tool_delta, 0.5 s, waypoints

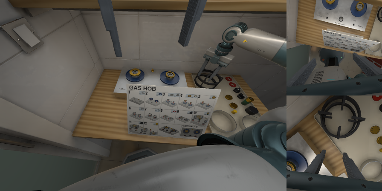R 410 437 485, 0 100 0, 66 0 -75, 60. L 19 89 197, 1 100 0, 96 -1 27, 128. Base. Camera 584, 0 80 60, 100 0 0

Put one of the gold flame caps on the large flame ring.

R580639516499500500500 L500500500500500500500 B500500500
